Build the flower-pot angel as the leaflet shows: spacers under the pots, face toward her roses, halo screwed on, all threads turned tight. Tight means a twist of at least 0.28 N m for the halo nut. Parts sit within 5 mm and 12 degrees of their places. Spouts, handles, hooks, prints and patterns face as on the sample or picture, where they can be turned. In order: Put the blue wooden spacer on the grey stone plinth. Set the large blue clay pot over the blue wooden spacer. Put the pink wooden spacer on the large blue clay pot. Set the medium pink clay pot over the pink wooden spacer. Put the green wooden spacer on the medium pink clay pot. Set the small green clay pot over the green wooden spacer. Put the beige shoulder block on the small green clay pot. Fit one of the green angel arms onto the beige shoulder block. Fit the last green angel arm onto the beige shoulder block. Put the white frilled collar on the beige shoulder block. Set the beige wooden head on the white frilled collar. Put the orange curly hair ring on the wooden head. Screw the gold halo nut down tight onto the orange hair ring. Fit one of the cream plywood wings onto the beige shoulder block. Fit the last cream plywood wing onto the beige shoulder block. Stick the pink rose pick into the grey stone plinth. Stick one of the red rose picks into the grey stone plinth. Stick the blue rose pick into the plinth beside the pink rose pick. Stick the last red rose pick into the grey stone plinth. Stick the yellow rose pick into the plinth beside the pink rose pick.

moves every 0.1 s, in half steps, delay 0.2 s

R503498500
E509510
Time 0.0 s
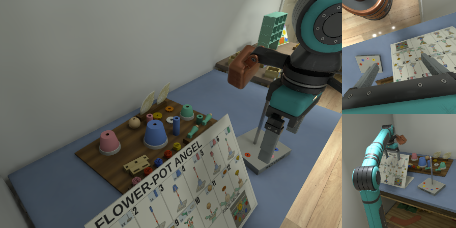C535 R558576333500600500427500431110

E530536
E558569
E581598
E591609
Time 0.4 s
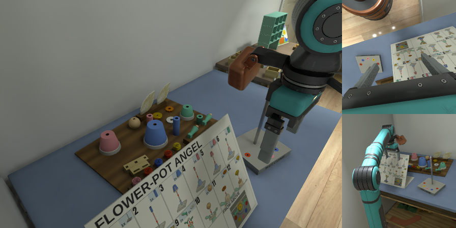C535 R558576333500600500427500431110

E582598
E557568
hold
hold
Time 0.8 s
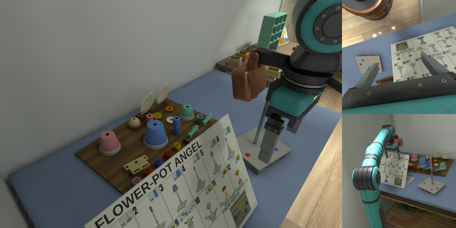C535 R558576333500600500427500431110

hold
hold
hold
hold
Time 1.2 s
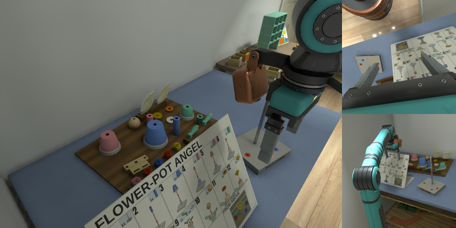C535 R558576333500600500427500431110

hold
B506501500
B518503500
B534505500
B547507500
B556509500
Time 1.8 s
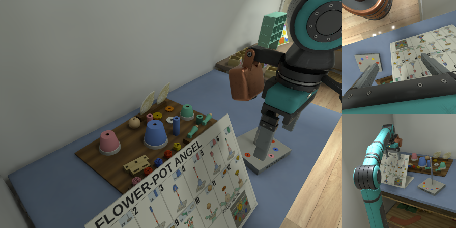C535 R553576337500600500427500431110

B561510500
B561510500
B557509500
B548508500
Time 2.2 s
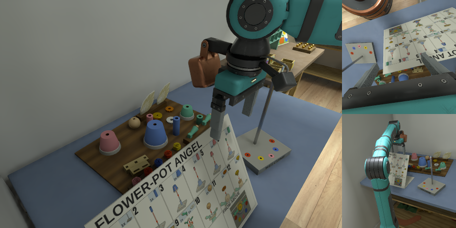C535 R531576354500600500427500431110

B536506500
B520503499
hold
hold
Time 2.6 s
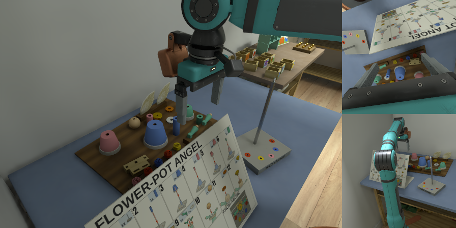C535 R520576362501600500427500431110

hold
hold
hold
hold
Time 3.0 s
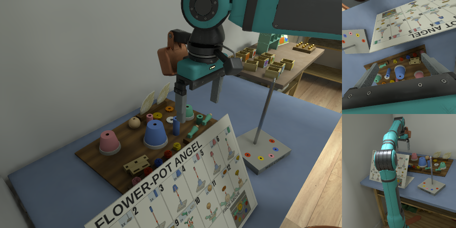C535 R521576362500600500427500431110

hold
R500506517503498503460
R498518537507498507460
R493536565513496512460
R491546585516494518460
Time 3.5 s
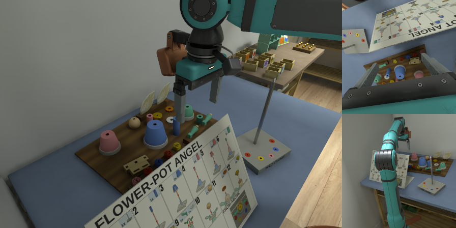C535 R521577363499600501428500431095

R488558602520494522475
R485564609521492524500
R483570613525492526500
R482574613527492527500
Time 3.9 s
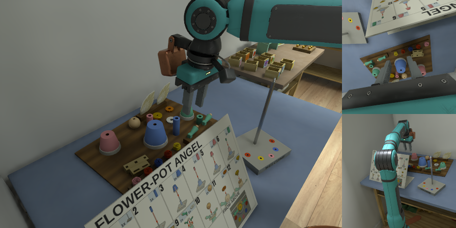C535 R519585378489599510430499429041

R480576610527492529500
R479580607527490529500
R479582602528490531500
R481584599529490533500
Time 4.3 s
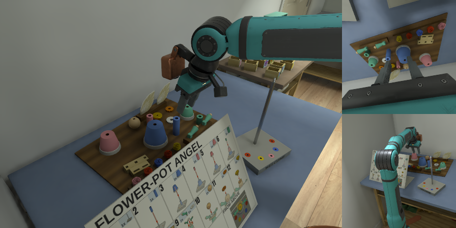C535 R514600400471592525434499425041

R482578591527492532500
R485570580524492529500
R489554563519494523500
R493538543514496517500
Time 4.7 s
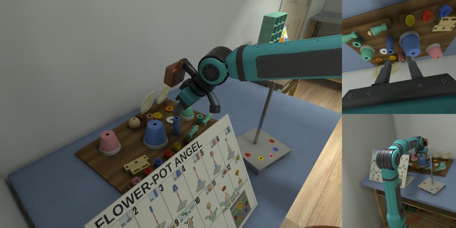C535 R510615416453581536439500421041

R497520525
R500508510504498505500
hold
hold
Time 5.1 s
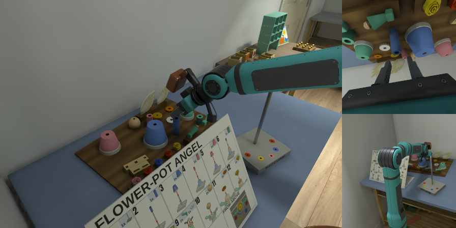C535 R509620422446575540440500420041

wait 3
R502496499
hold
R503496498
R503496498
hold
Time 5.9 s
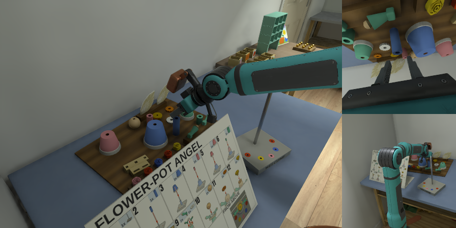C535 R509620422446574540441500420041

hold
hold
R498514501
R497532502
R497548502
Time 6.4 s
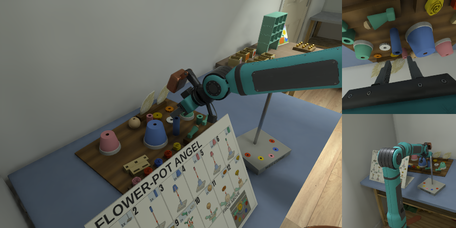C535 R509621422446574540441500420041

R498552501
R500546500
R502536499
R502520499
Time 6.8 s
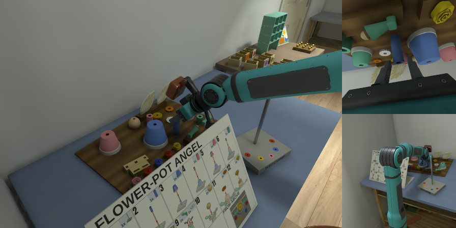C535 R509630423446574540441500420041

hold
hold
R502496499500500500494
hold
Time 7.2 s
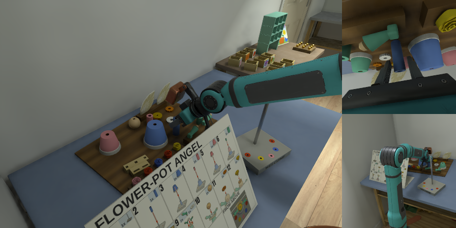C535 R509632422446574540441500420041

R502498499500500500494
hold
R503498500500500500494
hold
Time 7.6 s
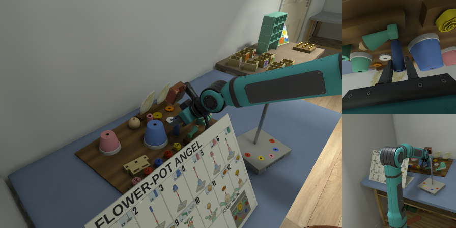C535 R509632422446574540441500420030

R503496500500500500494
hold
R502496499500500500494
hold
hold
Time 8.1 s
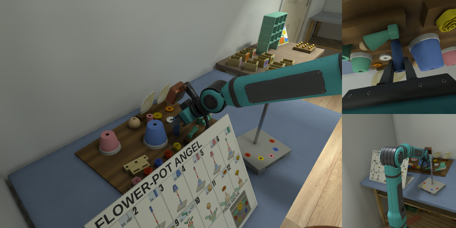C535 R509632423446575539441500420025

R502482499
R504464499501502502500
R516442495501506502500
R532430493500512500500
R547414489500518500500
R558400490500522500500
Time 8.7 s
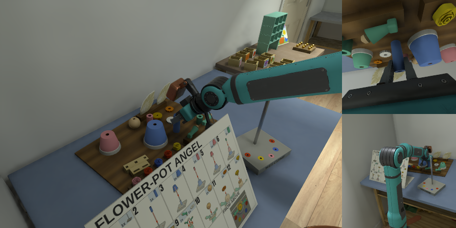C535 R510626422447574541439500421025

R565392487502524499500
R569388487501526499500
R570388486501526499500
R569388486500526500500
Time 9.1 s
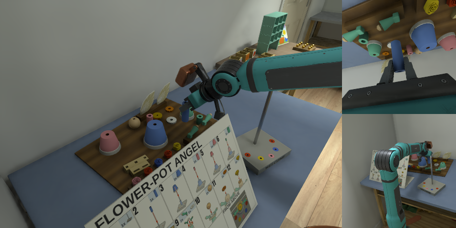C535 R520609420452574547429500429025

R570390487500526500500
R573392487500526500500
R576392485500524500500
R580394483500524500500
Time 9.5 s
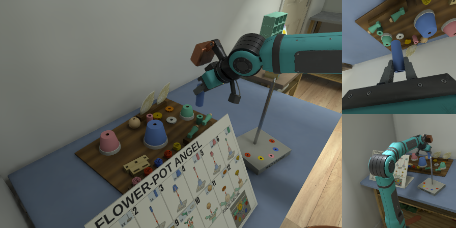C535 R532590418460574554419500441025

R583398482501524498500
R586402481501524498500
R593410480501522498500
R601420477500522500500
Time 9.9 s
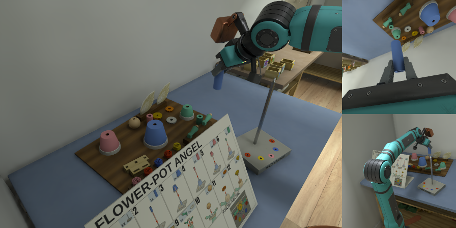C535 R546572415469574559411500454025

R610436471500522500500
R615452468500522500500
R611474468500520500500
R602490469500518500500
